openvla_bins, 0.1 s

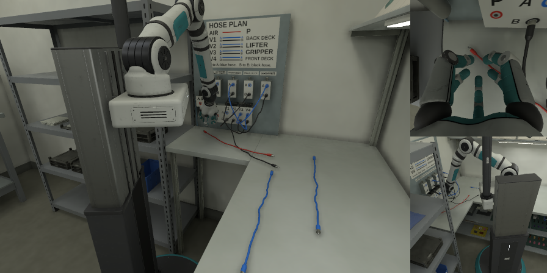R 22 -102 1388, -1 59 81, 28 78 -56, 39, tips 0 -27 146, 26 -9 146, 16 22 146, -16 22 147, -26 -8 147. Base. Camera 530, -2 -93 -37

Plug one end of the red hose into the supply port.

128 130 128 133 131 136 62 128 128 128 128 128 128 128 128 128 128 128 128 128 128 128 128 128 128
